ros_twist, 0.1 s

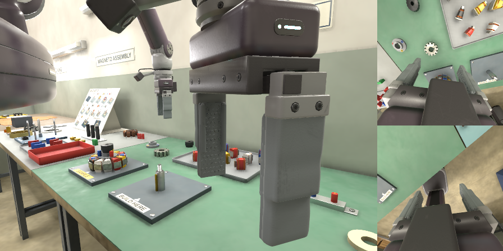R 323 -140 182, 0 0 -100, 0 -100 0, 94. L 401 504 168, 0 0 -100, 0 -100 0, 94. Base. Camera 234 -289 259, 31 94 -17, 95 -31 -2

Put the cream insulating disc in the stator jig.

right_twist: {linear: {x: -0.005, y: 0.001, z: 0.002}, angular: {x: 0.00, y: 0.00, z: 0.00}}
right_gripper: {position: 0.094}
left_twist: {linear: {x: -0.005, y: 0.001, z: 0.002}, angular: {x: 0.00, y: 0.00, z: 0.00}}
left_gripper: {position: 0.094}
cmd_vel: {linear: {x: 0.151, y: 0.052}, angular: {z: 0.11}}
